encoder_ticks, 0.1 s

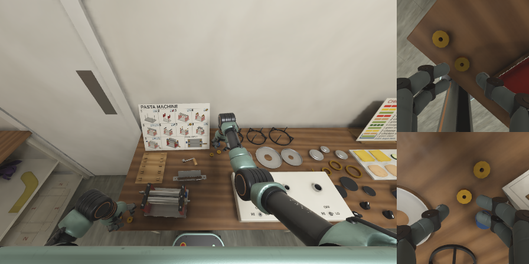R joints 38 -11 53 -8 -92 -50, 604 -134 65, 0 0 -100, 55 84 0, 34, tips 0 -26 146, 12 25 147, -12 25 147. L joints -38 39 133 30 -89 160, 233 318 65, 0 0 -100, 69 -72 0, 33, tips 0 26 146, 12 -25 147, -12 -25 147. Torso joints 859. Base. Head 0 49. Camera 131 2 757, 65 0 -76, 0 -100 0
2482,1922,2655,1952,1004,1478,34,0,-26,146,12,25,147,-12,25,147,1619,2496,3565,2391,1039,3865,33,0,26,146,12,-25,147,-12,-25,147,859,0,0,2048,2049,2606

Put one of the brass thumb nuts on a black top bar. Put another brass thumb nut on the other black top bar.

2482,1923,2648,1952,1010,1470,34,0,-26,146,12,25,147,-12,25,147,1621,2477,3559,2376,1038,3853,34,0,26,146,12,-25,147,-12,-25,147,859,0,0,2048,2050,2605
